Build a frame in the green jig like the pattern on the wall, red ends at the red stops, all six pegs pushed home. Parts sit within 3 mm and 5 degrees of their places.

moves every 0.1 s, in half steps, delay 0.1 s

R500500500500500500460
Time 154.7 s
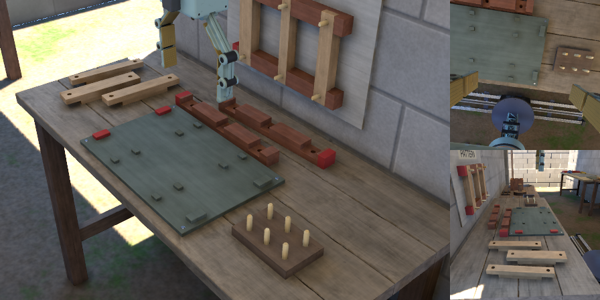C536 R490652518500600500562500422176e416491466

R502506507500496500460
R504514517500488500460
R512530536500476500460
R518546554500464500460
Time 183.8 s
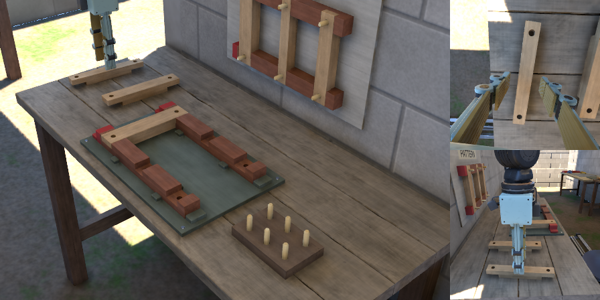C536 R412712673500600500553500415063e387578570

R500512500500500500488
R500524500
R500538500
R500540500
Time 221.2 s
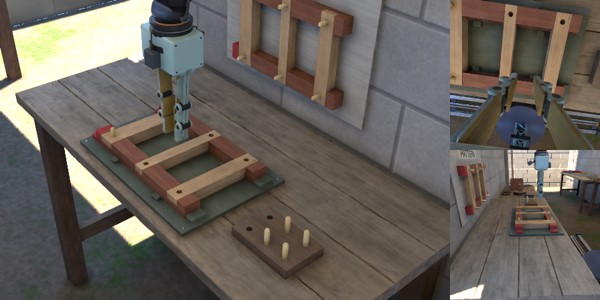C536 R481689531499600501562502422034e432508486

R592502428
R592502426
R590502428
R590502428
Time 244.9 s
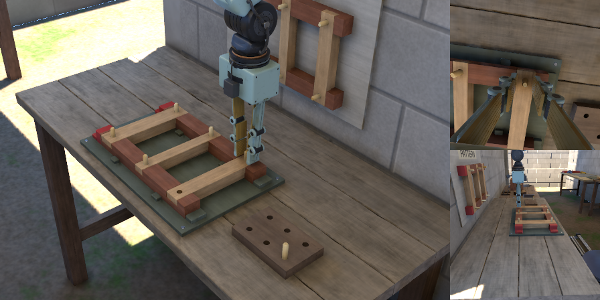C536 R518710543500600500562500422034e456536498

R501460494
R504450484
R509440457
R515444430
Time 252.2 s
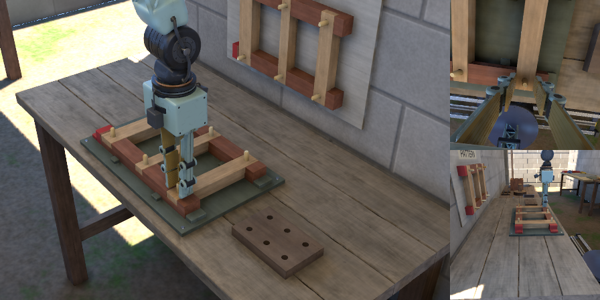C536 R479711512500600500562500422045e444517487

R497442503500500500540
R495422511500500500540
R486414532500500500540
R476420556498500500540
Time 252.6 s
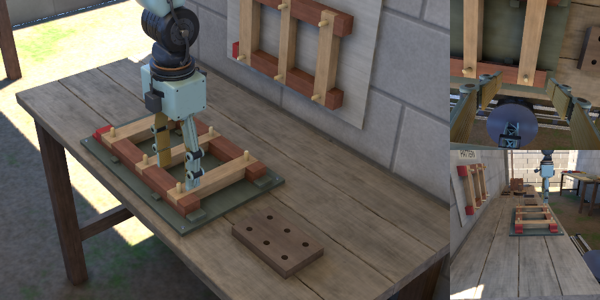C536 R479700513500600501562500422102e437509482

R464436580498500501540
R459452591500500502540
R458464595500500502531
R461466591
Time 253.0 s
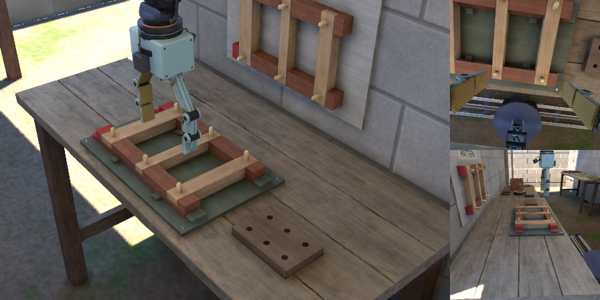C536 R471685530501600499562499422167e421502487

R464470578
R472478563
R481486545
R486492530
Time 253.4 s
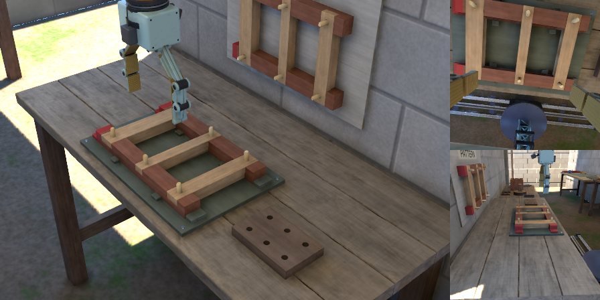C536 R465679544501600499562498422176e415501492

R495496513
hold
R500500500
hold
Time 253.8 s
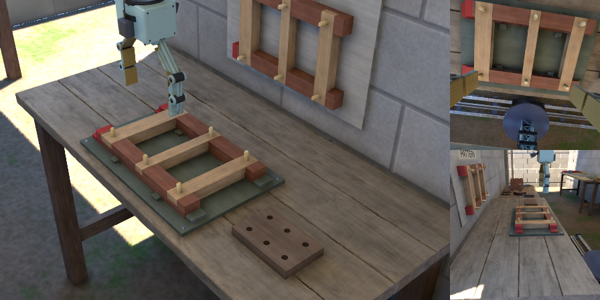C536 R463678548500600499562499422176e414501493

hold
hold
hold
hold
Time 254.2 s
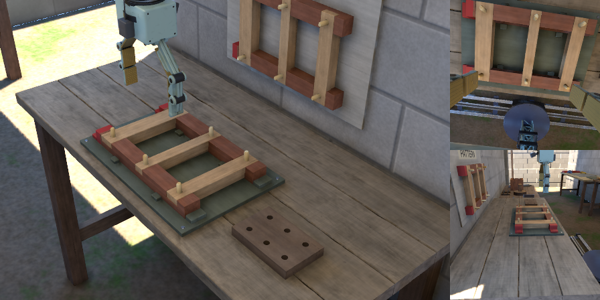C536 R463678548500600500562500422176e414501493

hold
hold
hold
hold
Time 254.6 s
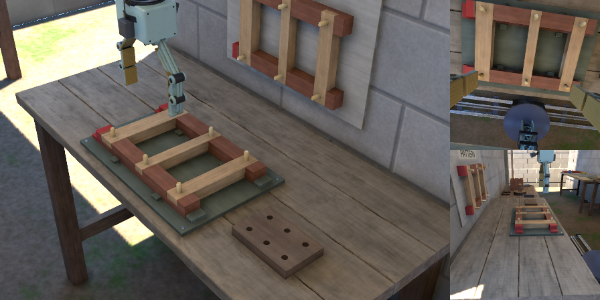C536 R463678548500600500562500422176e414501493

done
